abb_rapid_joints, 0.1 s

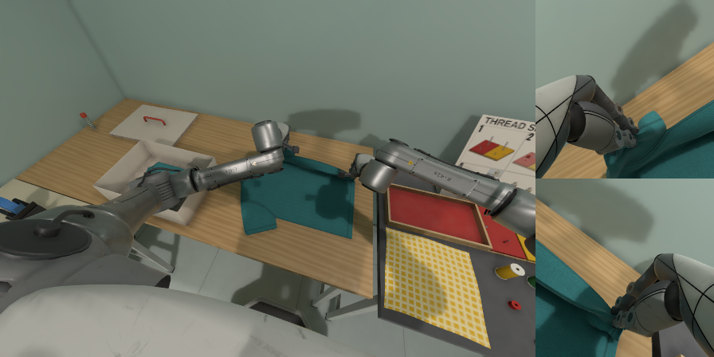R joints 57 45 -69 94 -159 60 -103, 701 -140 46, 23 0 -97, 97 0 23, 0, tips 17 43 135, 26 54 136, 9 57 136, -11 52 132. L joints 36 34 -49 105 6 -74 63, 698 146 108, 23 0 -97, -97 0 -23, 0, tips 18 -46 135, 26 -56 136, 3 -53 135, -11 -51 131. Torso joints 744. Base. Head 18 52. Camera 128 23 655, 58 19 -79, 31 -95 0
T_ROB_R: MoveAbsJ [57.2,44.8,-68.8,93.8,-159.4,60.5,-103.2], vmax, fine, tool0;
T_ROB_R: g_MoveTo 0.0;
T_ROB_R: Set_thumb [17.2,43.2,135.4];
T_ROB_R: Set_index [25.9,54.3,135.8];
T_ROB_R: Set_middle [9.4,57.0,136.1];
T_ROB_R: Set_ring [-11.1,51.8,131.6];
T_ROB_L: MoveAbsJ [36.1,33.7,-48.5,105.2,5.7,-74.2,63.0], vmax, fine, tool0;
T_ROB_L: g_MoveTo 0.0;
T_ROB_L: Set_thumb [17.6,-45.8,135.4];
T_ROB_L: Set_index [26.3,-55.9,136.3];
T_ROB_L: Set_middle [3.4,-53.3,134.6];
T_ROB_L: Set_ring [-11.1,-50.6,131.1];
Set_torso [743.8];
Set_base [0.0,0.0,0.0];
Set_head [17.9,51.9];

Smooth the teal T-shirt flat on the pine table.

T_ROB_R: MoveAbsJ [59.4,45.5,-73.0,97.1,-163.4,61.8,-97.0], vmax, fine, tool0;
T_ROB_R: Set_thumb [23.7,89.3,108.8];
T_ROB_R: Set_index [18.1,29.4,122.6];
T_ROB_R: Set_middle [5.6,42.2,128.1];
T_ROB_R: Set_ring [-11.1,52.0,131.6];
T_ROB_L: MoveAbsJ [34.1,34.2,-48.8,107.7,1.4,-73.6,64.3], vmax, fine, tool0;
T_ROB_L: Set_thumb [24.2,-91.3,108.7];
T_ROB_L: Set_index [18.0,-27.9,121.6];
T_ROB_L: Set_middle [5.8,-42.2,128.2];
T_ROB_L: Set_ring [-11.1,-50.8,131.6];
